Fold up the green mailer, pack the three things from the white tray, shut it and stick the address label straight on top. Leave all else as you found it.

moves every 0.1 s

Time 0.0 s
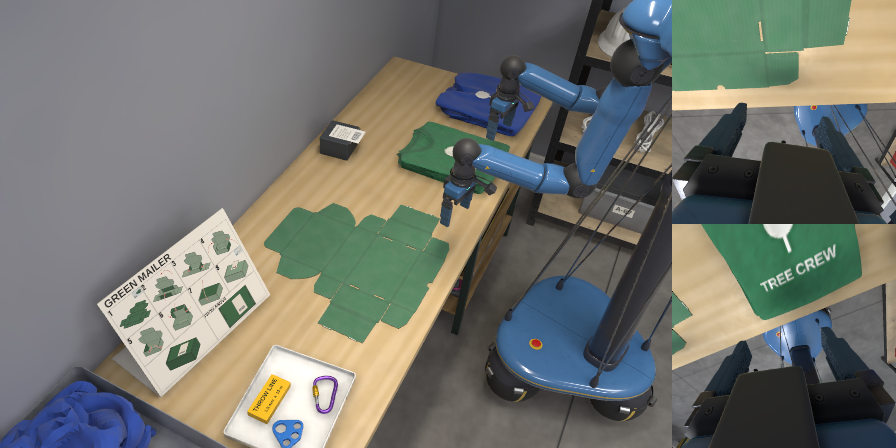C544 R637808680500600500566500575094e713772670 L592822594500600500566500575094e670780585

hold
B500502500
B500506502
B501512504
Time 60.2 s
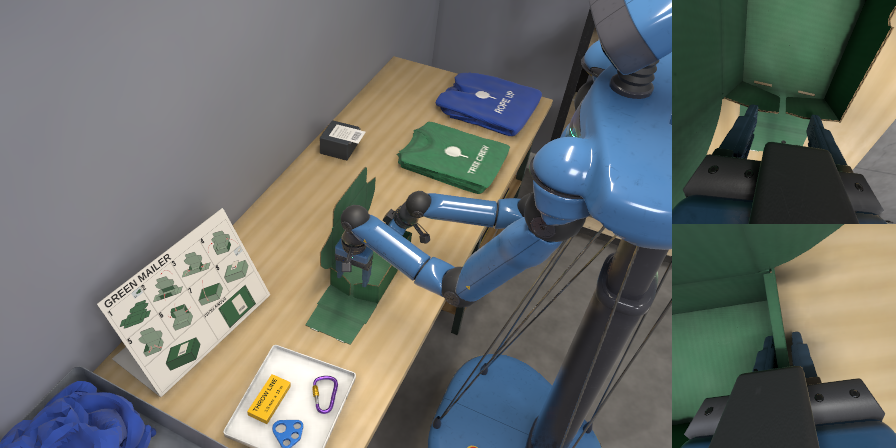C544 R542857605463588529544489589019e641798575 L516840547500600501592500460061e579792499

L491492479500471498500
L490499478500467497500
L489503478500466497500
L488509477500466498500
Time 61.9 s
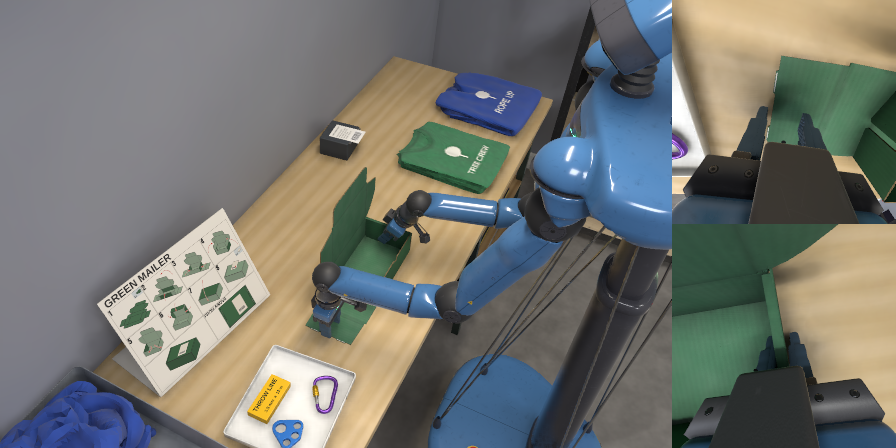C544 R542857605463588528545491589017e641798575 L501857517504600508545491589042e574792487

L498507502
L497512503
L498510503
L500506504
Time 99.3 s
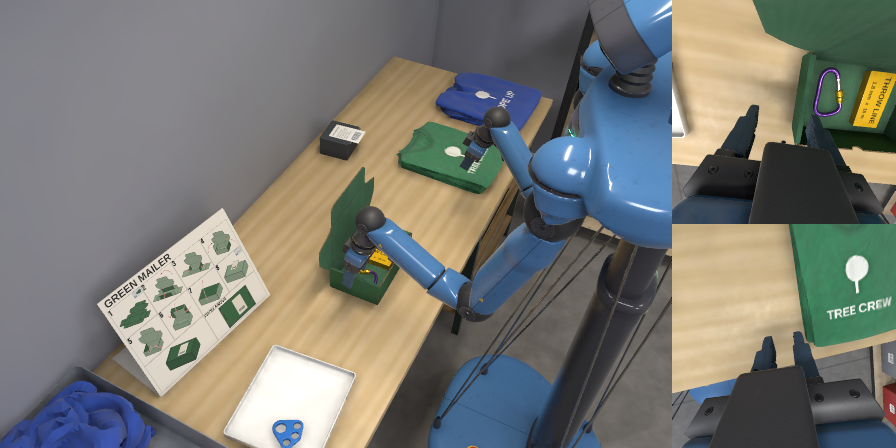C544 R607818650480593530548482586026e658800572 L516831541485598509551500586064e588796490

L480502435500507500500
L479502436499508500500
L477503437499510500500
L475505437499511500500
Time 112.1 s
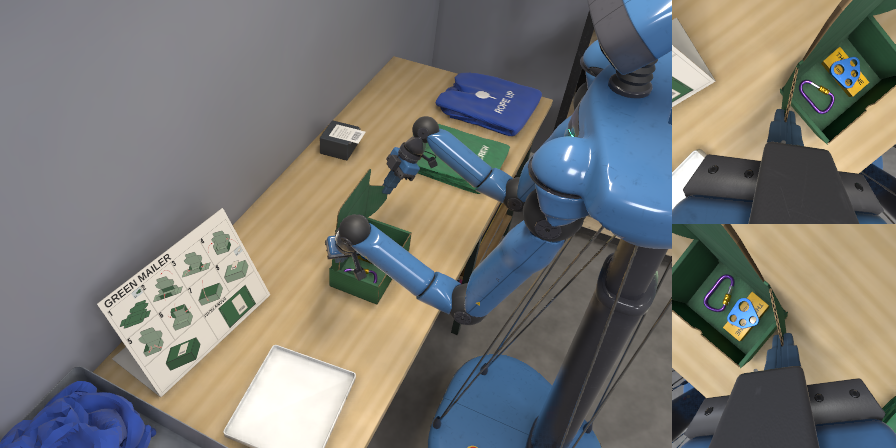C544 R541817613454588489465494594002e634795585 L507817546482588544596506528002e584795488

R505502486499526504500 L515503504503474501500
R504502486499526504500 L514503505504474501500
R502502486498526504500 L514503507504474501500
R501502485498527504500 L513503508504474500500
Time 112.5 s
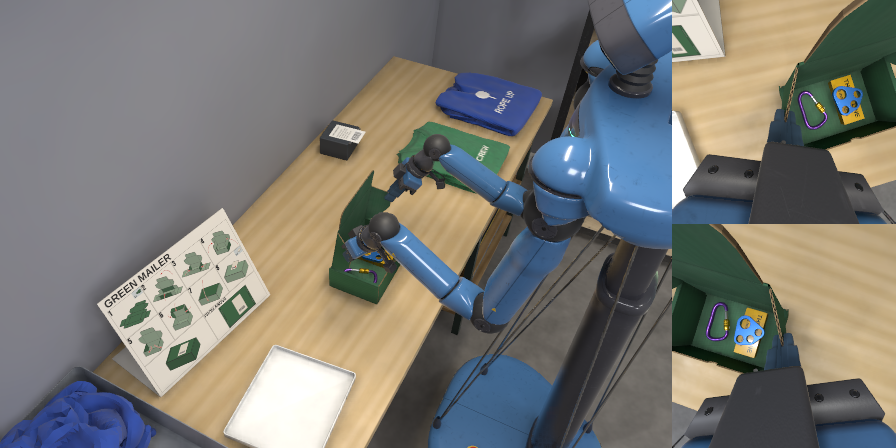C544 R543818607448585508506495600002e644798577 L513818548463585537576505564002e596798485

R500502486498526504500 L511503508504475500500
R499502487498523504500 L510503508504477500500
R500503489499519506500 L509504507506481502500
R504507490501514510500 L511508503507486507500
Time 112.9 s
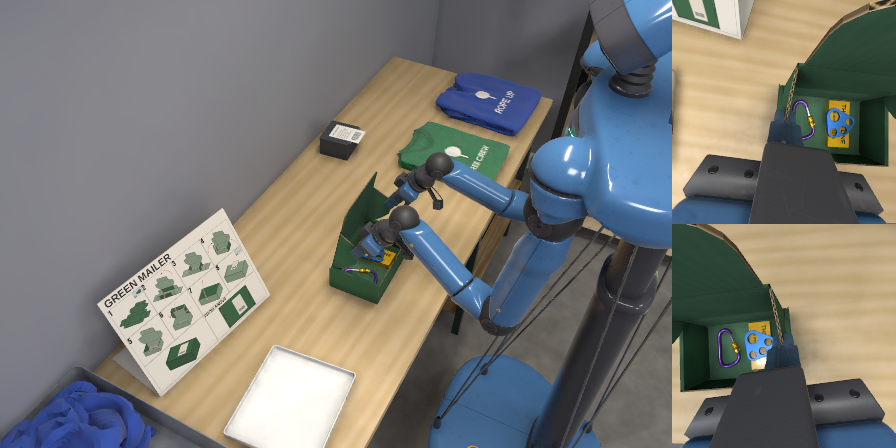C544 R543820602447581525542499591002e648799573 L518819552449581528549501587002e602799483

R508511491504508514500 L512512499509492512500
R512513492507503516500 L513515495509497515500
R513515494509500516500 L513516493509500516500
R511517496509499517500 L511518493508501518500
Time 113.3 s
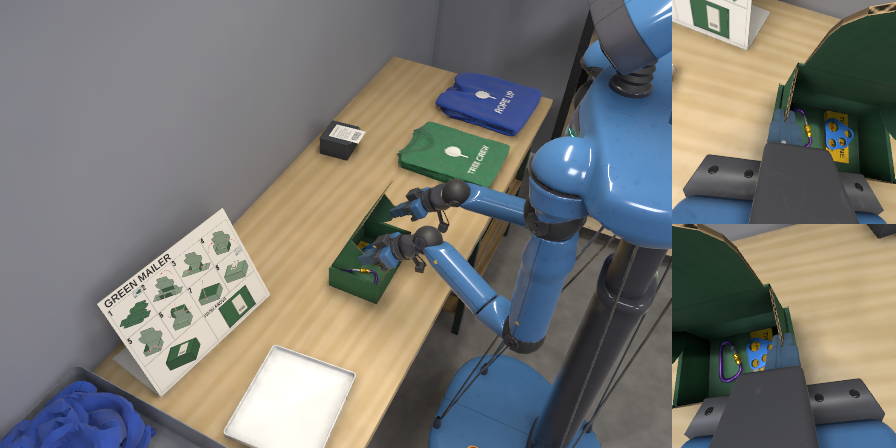C544 R547824599433566535548501588002e666799571 L522824551432566533542499591002e614799470

R509517497509499517500 L508519494508501518500
R508517498509500516500 L506519495508501517500
R505513498507499511500 L505515497506501512500
R502506498503499505500 L503508498
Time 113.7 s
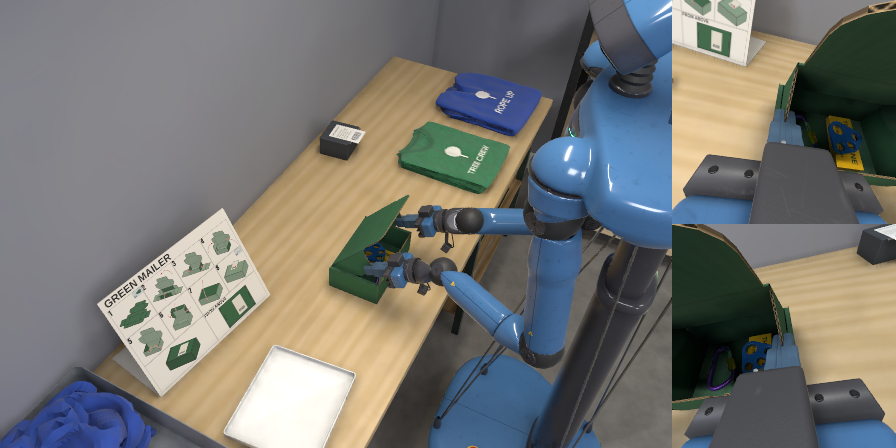C544 R551832597418540542546500589002e678798571 L526832549418540541545499589002e620797460

hold
R500500499
hold
hold
L500502500500500500520
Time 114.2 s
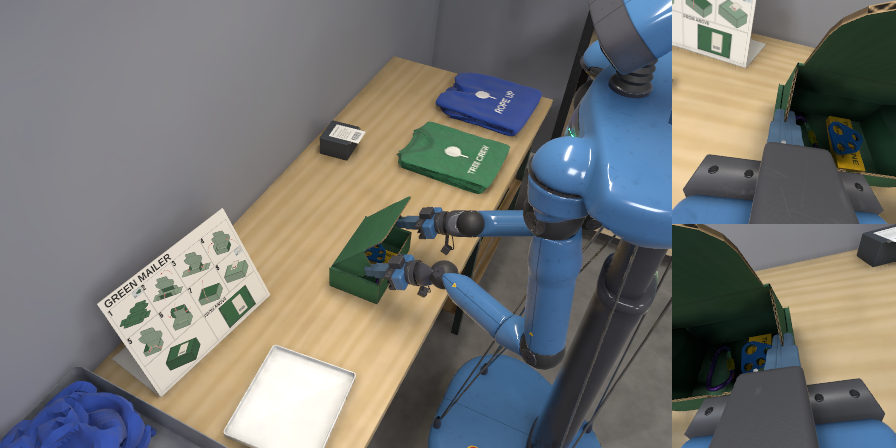C544 R551833597418539542546501589002e678798571 L526832548418539541545499590002e621797460

hold
hold
L500501500
hold
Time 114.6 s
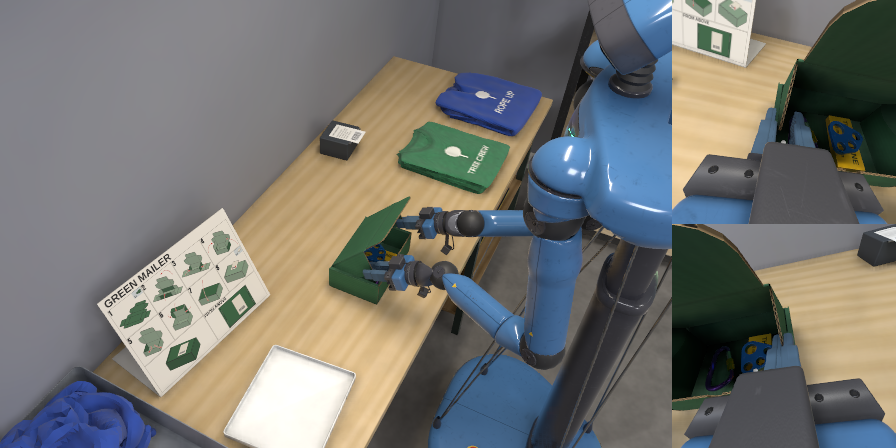C544 R551832597418539542546501589002e678798571 L526833548418539541545499589022e621797460

hold
L504498498
L511494494
R500500500 L519489491
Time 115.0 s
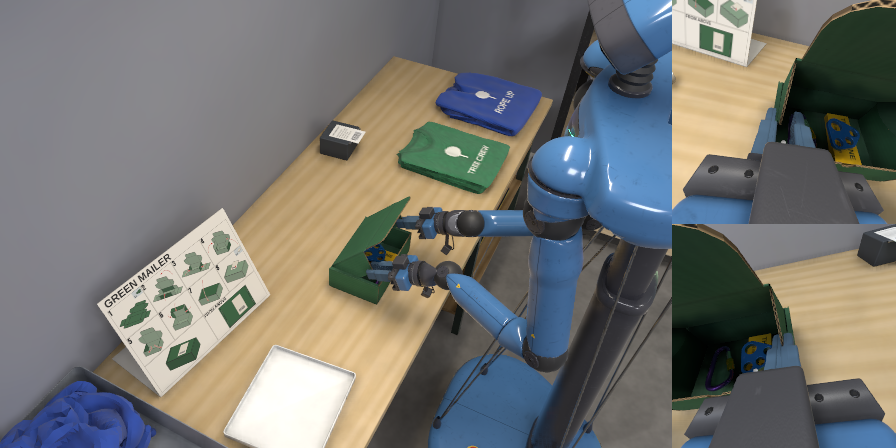C544 R551832597418539542546500589002e678798571 L529831547418539541545499590022e622797458

L526483488
L529475491495504500540
L526470496488510501540
L521469501482514502540
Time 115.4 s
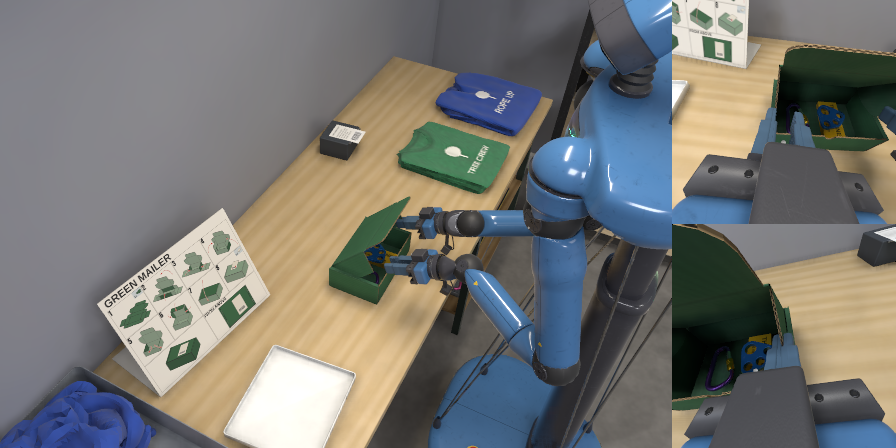C544 R551833597418539542546500589002e678798571 L540821544420542544551507586022e624794447

L517468505478517502540
L515468508476519503540
L512468510476519503540
L508468513476519502534
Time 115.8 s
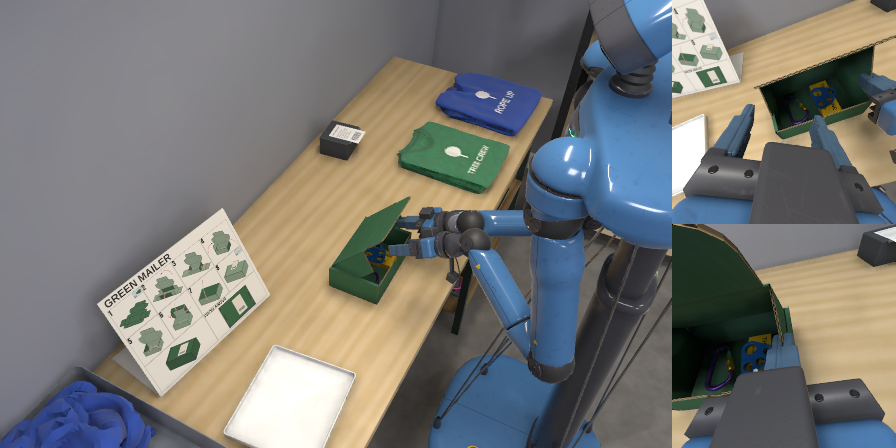C544 R551833597418539542546500589002e678798571 L548805547432557546572539558082e622795450

L503468517476519502500
L497470522476520502500
L490474526476519502500
L484478529476519503500
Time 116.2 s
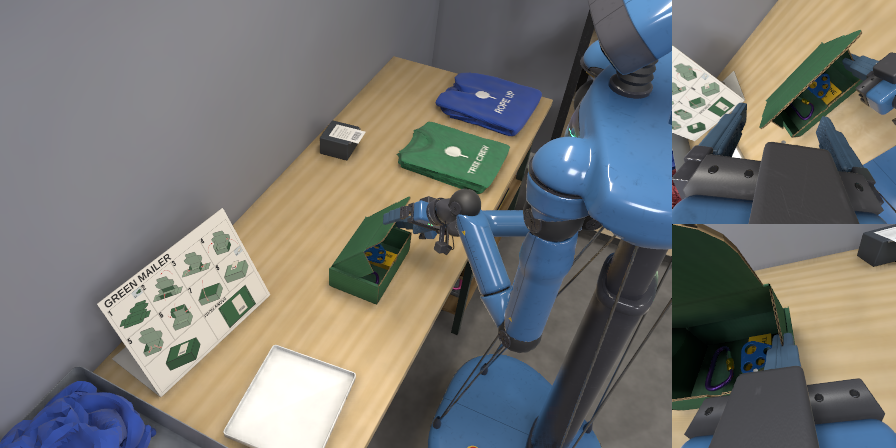C544 R551832597418539542546500589002e678798571 L546794555442570542581554522094e611799473

L480483531476519502500
L478490532477518502500
L476498533478517502500
L476507530482514502500
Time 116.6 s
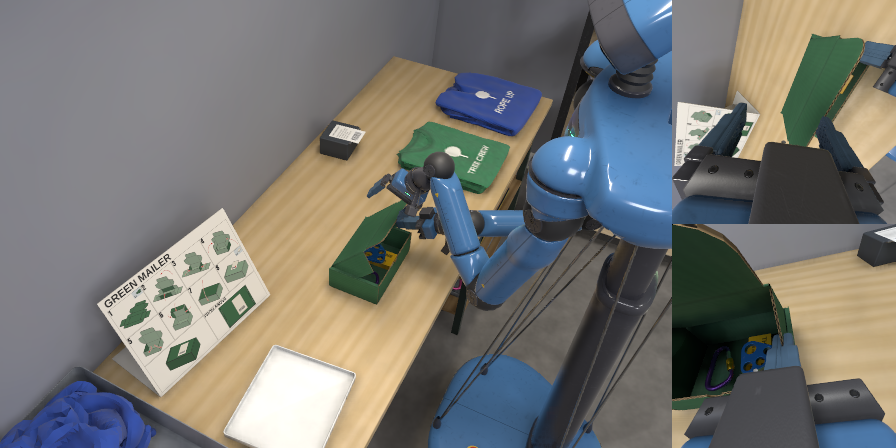C544 R551832597418539542545500589002e678798571 L535790571451582529578556474094e596795500

L480515524486511502500
L490518514491507501500
L503515502497503501500
L511513494
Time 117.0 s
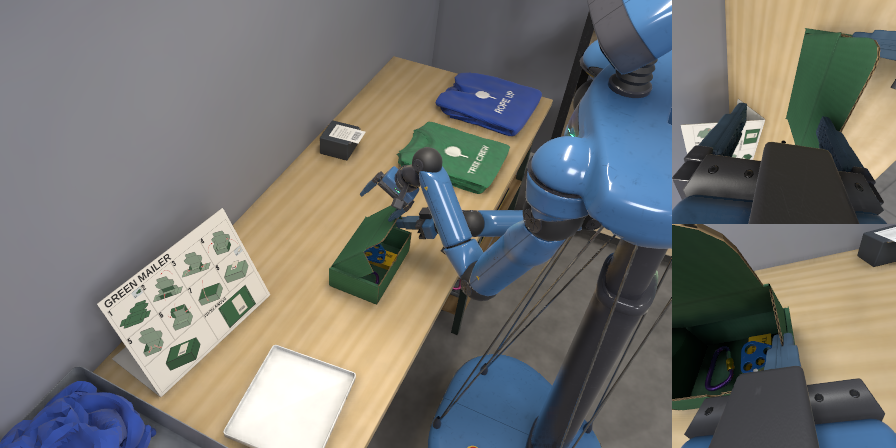C544 R551833597418539542545500589002e678797571 L533797576452584524575554461094e593793505

L513514493
L511517494
L509520495
L506522496
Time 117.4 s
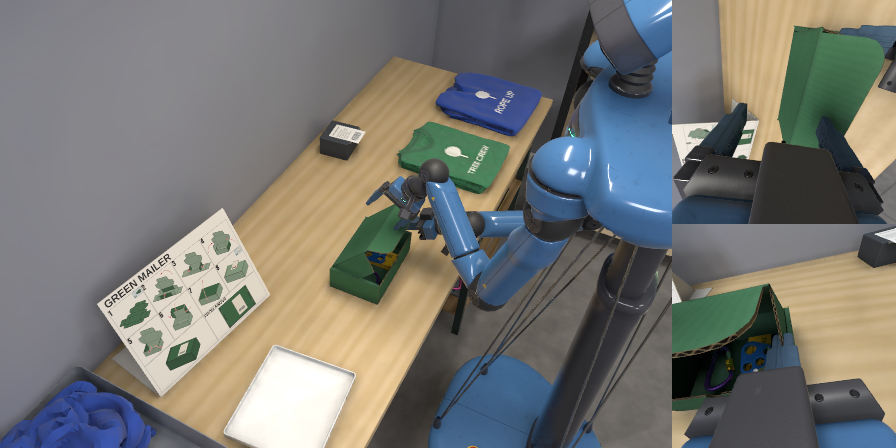C544 R551833597417538542545500589002e678797571 L537804574451584525574555462093e597796499

L503522498
L500520499
L498517500
L498513500
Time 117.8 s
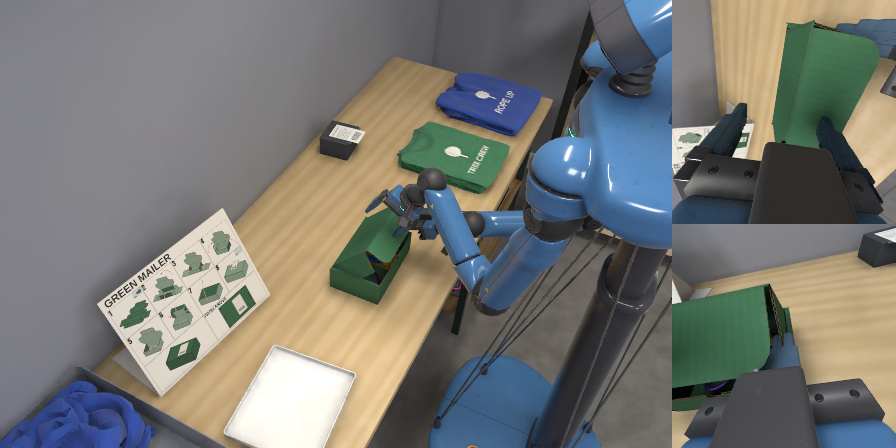C544 R551833597417538542545500589002e678797571 L536811574451584525575555462093e598797496

hold
L501500498
L504492497
L504490497
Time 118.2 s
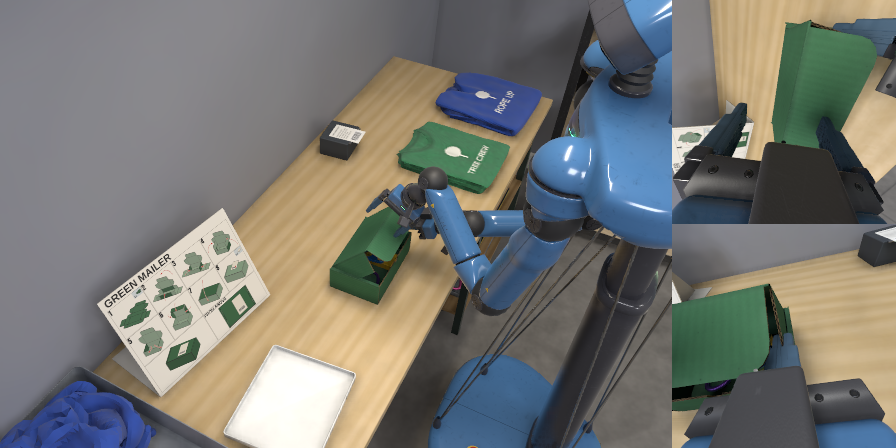C544 R551833597418539541545501589002e678797571 L537809574451584524575554461094e598797496

hold
hold
L500500499
hold
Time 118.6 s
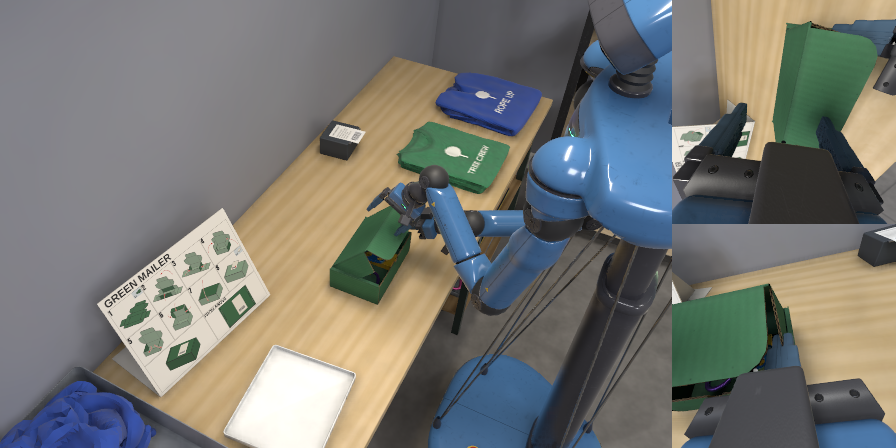C544 R551833597418539541545501589002e678798571 L537808574451584524575554462094e598796497

R500500500500501500518 L500498499
L501494499500499500500
R503498499 L501494499
R510495495 L500497499
